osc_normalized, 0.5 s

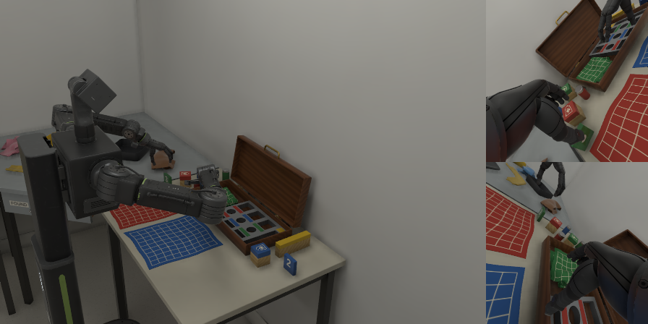R 505 3 116, 9 16 -98, 48 86 18, 81, tips 12 -11 103, 17 88 105, 3 90 105, -11 90 102, -24 88 86. L 449 309 155, 16 -8 -98, -89 41 -17, 60, tips 13 -3 104, 18 -76 105, 3 -76 105, -11 -76 102, -23 -77 91. Base. Camera -275 -1486 1048, 49 76 -42, 84 -54 2

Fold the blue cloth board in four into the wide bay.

[-0.011, -0.004, 0.006, 0.000, 0.000, 0.000, -1.00, 0.000, 0.000, 0.000, 0.000, 0.000, 0.000, 0.000, 0.000, 0.000, 0.000, 0.000, 0.000, 0.000, 0.000, 0.000, -0.011, -0.005, 0.006, 0.000, 0.000, 0.000, -0.48, 0.000, 0.000, 0.000, 0.000, 0.000, 0.000, 0.000, 0.000, 0.000, 0.000, 0.000, 0.000, 0.000, 0.000, 0.000, -0.738, -0.303, 0.015]
